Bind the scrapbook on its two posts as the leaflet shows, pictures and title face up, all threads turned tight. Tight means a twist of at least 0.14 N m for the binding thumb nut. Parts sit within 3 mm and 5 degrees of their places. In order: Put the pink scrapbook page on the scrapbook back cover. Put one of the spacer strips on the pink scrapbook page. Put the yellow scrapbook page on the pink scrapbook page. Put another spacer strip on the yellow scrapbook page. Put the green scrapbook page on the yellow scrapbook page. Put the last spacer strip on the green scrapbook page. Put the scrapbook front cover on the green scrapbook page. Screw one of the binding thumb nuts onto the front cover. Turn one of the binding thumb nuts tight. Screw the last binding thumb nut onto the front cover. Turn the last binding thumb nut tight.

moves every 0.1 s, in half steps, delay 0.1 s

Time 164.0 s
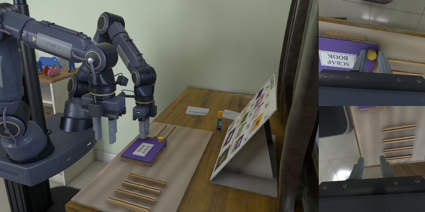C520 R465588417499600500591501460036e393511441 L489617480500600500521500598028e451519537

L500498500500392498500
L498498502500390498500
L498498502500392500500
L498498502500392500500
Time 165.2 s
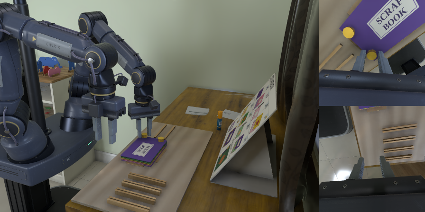C520 R465588417499600500591501460036e393511441 L489616480500600500407500463028e437517523

L498498502500502500484
L498498502
hold
hold
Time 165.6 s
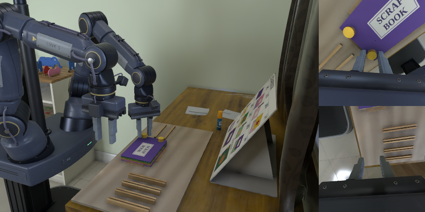C520 R465588417499600500591501460036e393511441 L489616480500600500407500463028e437517523

hold
hold
L498498500500502500500
L498498500500536500500
L498498502500578500500
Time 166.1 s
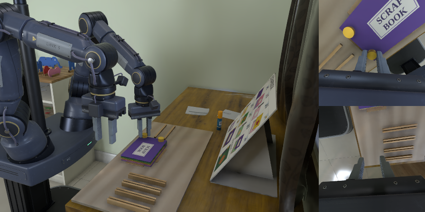C520 R465588417499600500591501460036e393511441 L489616480500600500407500464021e437517523

L498498502500602500500
L498498502500606500500
L500498500500608500500
L500498500500608500500
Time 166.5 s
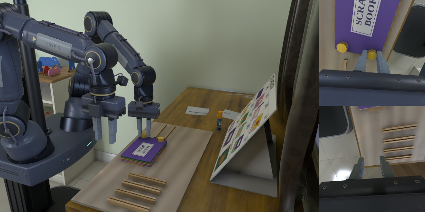C520 R465588417499600500591501460036e393511441 L489616480500600500404500529021e441517528

L500498500500610500500
L498500502500606500500
L498498502500606500500
L498498502500608502500
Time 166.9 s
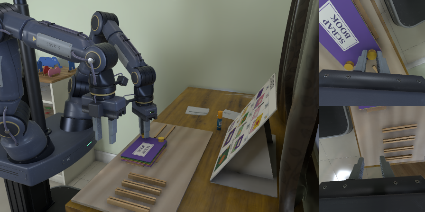C520 R465588417499600500591501460036e393511441 L489616480501600500454500589021e447518533

L498498500500608502500
L498498500500606500500
L498498500500608500500
L498500502500608500500
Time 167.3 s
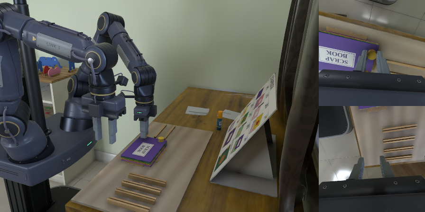C520 R465588417499600500591501460036e393511441 L489616480500600500531500595021e452519538

L498500502500608500500
L498498502500608500500
L498498500500610500500
L500500500500606500500
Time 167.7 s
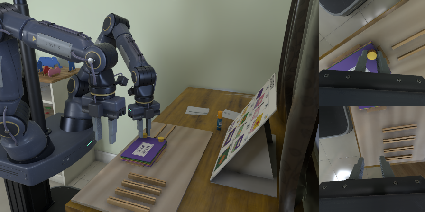C520 R465588417499600500591501460036e393511441 L489616480500600500590500544021e457521542

L500498500500608500500
L498498500500608500500
L498500500498610500500
L498500502498606500500
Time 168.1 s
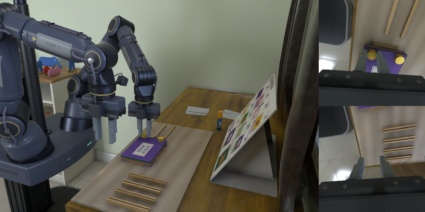C520 R465588417499600500591501460036e393511441 L489616480500600500594500466021e461524545

L498498502500608500500
L498498502500608500500
L498498500500608500500
L498500500500606500500
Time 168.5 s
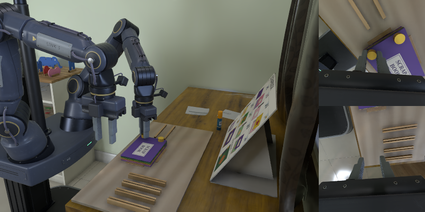C520 R465588417499600500591501460036e393511441 L489616480500600500542500409021e466527549

L498500500500606500500
L498498500500610500500
L498498500500608500500
L498500500500606500500
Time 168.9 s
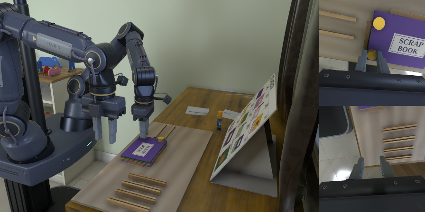C520 R465588417499600500591501460036e393511441 L489617480500600501465500406021e470531551

L498500502498574500500e519520513
L498498500498530500500
hold
L498498500500500500500
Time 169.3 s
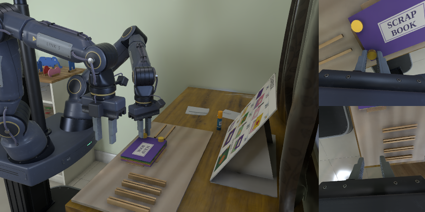C520 R465588417499600500591501460036e393511441 L489617480500600500423500437021e474534553

L500498500500500500510
L500498500500500500507
hold
hold
L498500502500496500500
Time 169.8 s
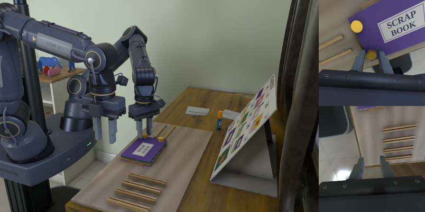C520 R465588417499600500591501460036e393511441 L489616480500600500422500437028e474534553

L498500502500464500500
L498498502500422500500
L498498500500400500500
L498498500500392500500
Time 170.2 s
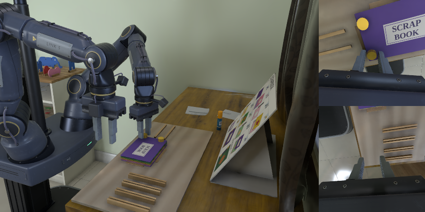C520 R465588417499600500591501460036e393511441 L489617480500600500442500418028e472533552

L498498500500392500500
L498498502500390500500
L500498502500394500500
L500500502500390500500
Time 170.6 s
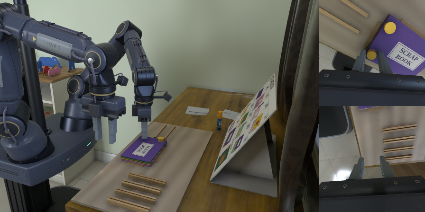C520 R465588417499600500591501460036e393511441 L489617480500600500518500402028e467528549

L498500500500392500500
L498498500500394500500
L498498500500390500500
L498498502500392500500
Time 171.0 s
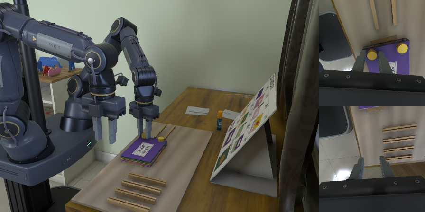C520 R465588417499600500591501460036e393511441 L489617480500600500583500445028e463525546

L498498502500392500500
L500498500500390500500
L500498500500394500500
L498498502500394500500
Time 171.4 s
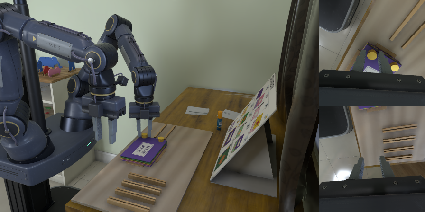C520 R465588417499600500591501460036e393511441 L489617480500600500598500522028e458522543

L498498502500392500500
L498500502500394500500
L498500500500394500500
L498498500500392500500
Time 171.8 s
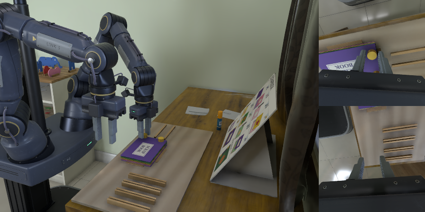C520 R465588417499600500591501460036e393511441 L489617480500600500553500585028e453520539

L500498500500394500500
L500498502500392500500
L498498502500394500500
L498498500500392500500e483496483
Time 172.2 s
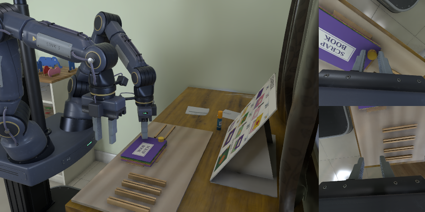C520 R465588417499600500591501460036e393511441 L489617480500600500477500597028e448518534

L498500500500390500500
L498500502500390500500
L498500502500392500500
L498498502500392498500
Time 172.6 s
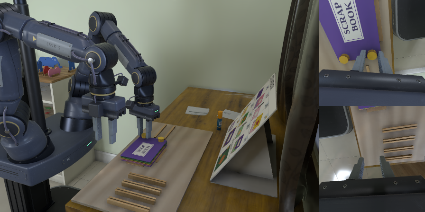C520 R465588417499600500591501460036e393511441 L489617480500600501414499551028e444517530

L500498502500394498500
L498498502500394500500
L500498500498428500500
L500498500500470500500
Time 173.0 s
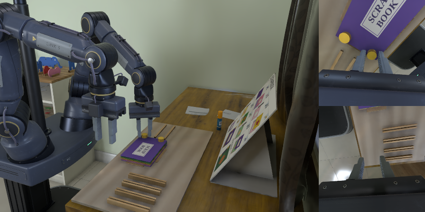C520 R465588417499600500591501460036e393511441 L489617480500600500403500475028e438517524

hold
L498500502
L498500502500502498484
hold
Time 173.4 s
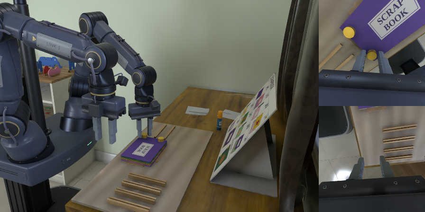C520 R465588417499600500591501460036e393511441 L489617480500600501407500462028e437517523

hold
hold
hold
hold
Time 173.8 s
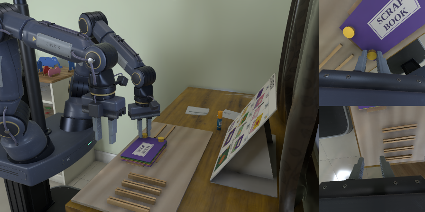C520 R465588417499600500591501460036e393511441 L489617480500600501407501463021e437517523

L498498502500502500500
L498498502500536500500
L498498502500578500500
L500498502500600500500
L500498500500606502500
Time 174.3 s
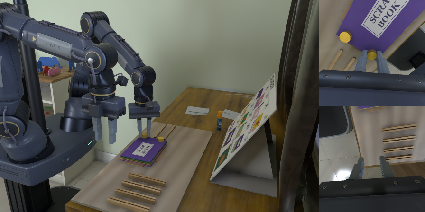C520 R465588417499600500591501460036e393511441 L489617480500600501401501490021e439517525

L498498500500610502500
L498498500498610500500
L498498502498608500500
L498498502500606500500
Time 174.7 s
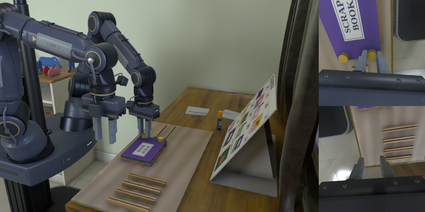C520 R465588417499600500591501460036e393511441 L489617480500600500423500564021e444517531

L498498500500606500500
L498498500500610500500
L500498500500608500500
L500498500500606500500
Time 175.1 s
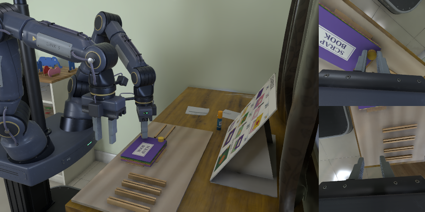C520 R465588417499600500591501460036e393511441 L489617480500600500492500600021e450518536

L498498500500606500500
L498498500500606500500
L498498500500608500500
L498500500500608500500
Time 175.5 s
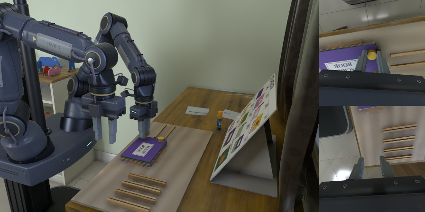C520 R465588417499600500591501460036e393511441 L489617480500600500565500576021e454520540

L498500500500608500500
L498498500500608500500
L498498500500608500500
L500498500500608500500
